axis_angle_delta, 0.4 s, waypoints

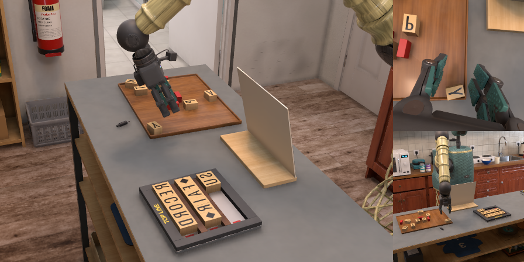R 672 -525 90, -39 18 -91, 40 92 1, 52. Base. Camera 1303 589 752, -47 -72 -51, -85 53 4

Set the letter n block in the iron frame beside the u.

position: -1.5 -11.6 -0.1; rotation: -0.01 0.00 1.00 25.4
base: 0.0 0.0 0.0
